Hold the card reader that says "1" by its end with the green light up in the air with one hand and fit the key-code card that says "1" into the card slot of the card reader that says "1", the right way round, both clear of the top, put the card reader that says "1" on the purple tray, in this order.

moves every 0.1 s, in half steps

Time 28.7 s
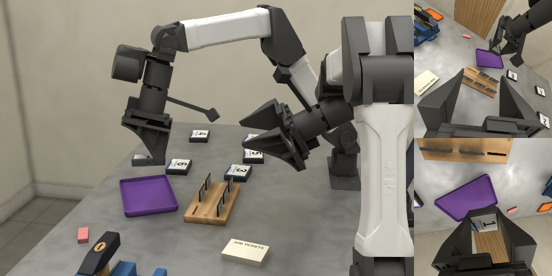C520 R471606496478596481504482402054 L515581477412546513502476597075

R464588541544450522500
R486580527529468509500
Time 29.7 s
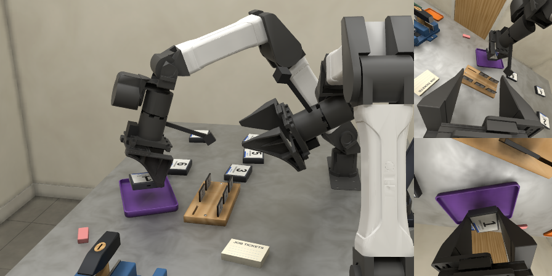C520 R469620501476597494523499403054 L515581477412546513502476597075

R481586508
R479572506494508499500
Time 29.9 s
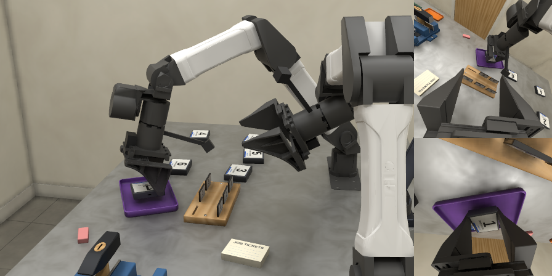C520 R468626502480598493520498402054 L515581477412546513502476597075

R488558501496504500500
R498546498
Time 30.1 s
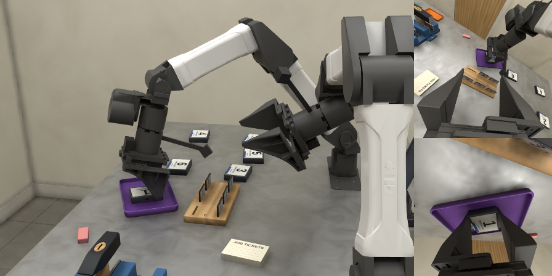C520 R468628503479598493519497402054 L515581477412546513502476597075

R498546498496502498500
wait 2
R498538498496502498514
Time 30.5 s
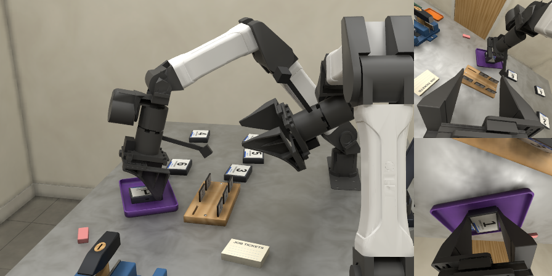C520 R468628503479598493519497402054 L515581477412546513502476597075

R496530498
R502528500498502496500
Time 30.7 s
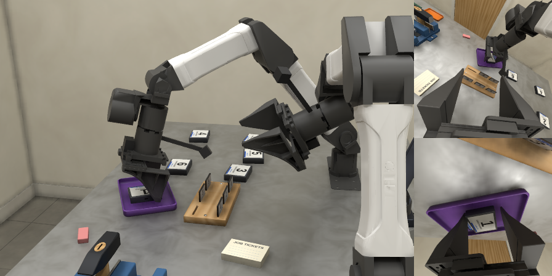C520 R467628502478597492519496402068 L515581477412546513502476597075

R510520503501502492500
R516482503
R522438504499502494500
R530404505
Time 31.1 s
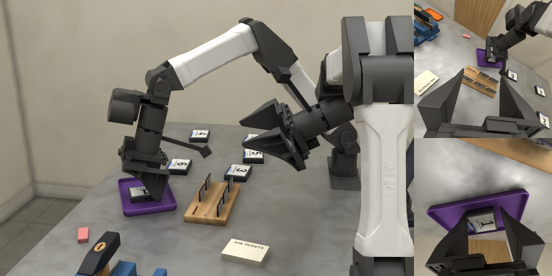C520 R467628502479597492519497402068 L515581477412546513502476597075

R537376507498502496507
R547368510498502500500
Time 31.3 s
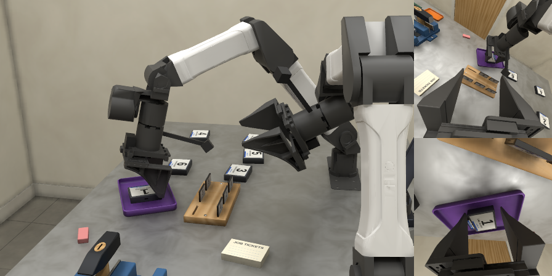C520 R469624503482598493519497402070 L515581477412546513502476597075

R559372515498502500500
R555394515498502502500
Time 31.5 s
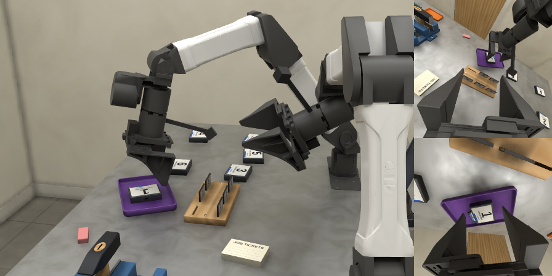C520 R472616503481598493519497402075 L515580477412546513502476597075

R545422512498502502500
R533454511
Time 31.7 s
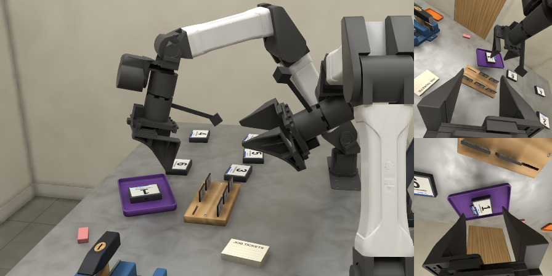C520 R474609504478597492519496402075 L515580477412546513502476597075

hold
hold
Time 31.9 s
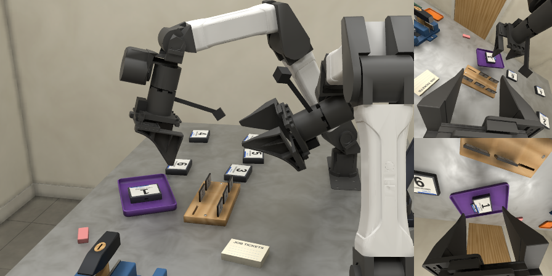C520 R475607504478597492519496402075 L515580477412546513502476597075

hold
hold
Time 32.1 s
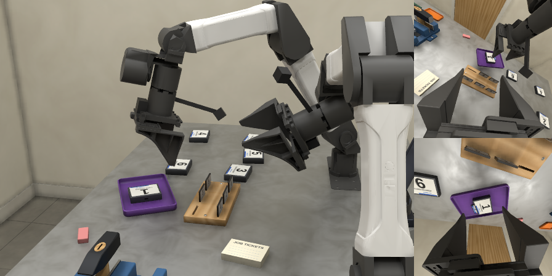C520 R476607504479597492519497402075 L515580477412546513502476597075

hold
hold
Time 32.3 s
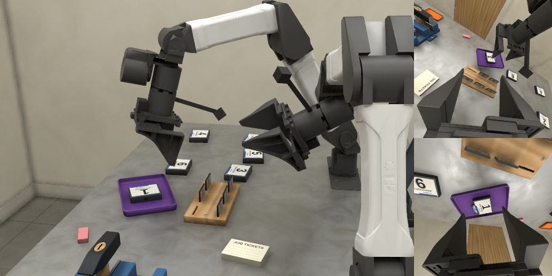C520 R476607504479597492519497402075 L515580477412546513502476597075

hold
hold
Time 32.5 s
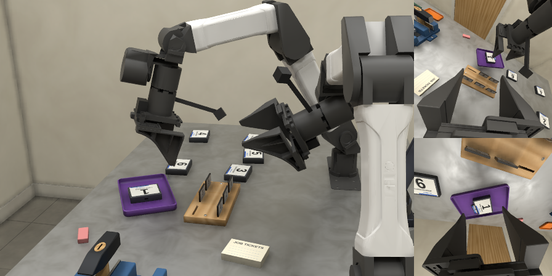C520 R476607504479597492519497402075 L515580477412546513502476597075

hold
hold
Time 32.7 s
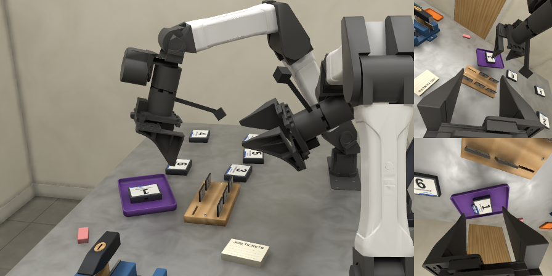C520 R476607504479597492519496402075 L515580477412546513502476597075

hold
hold
hold
hold
hold
hold
hold
hold
hold
hold
hold
hold
hold
hold
hold
hold
hold
hold
hold
hold
hold
hold
hold
hold
hold
hold
hold
hold
hold
hold
hold
hold
hold
hold
hold
hold
hold
hold
hold
hold
hold
hold
hold
hold
L502484500
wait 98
done
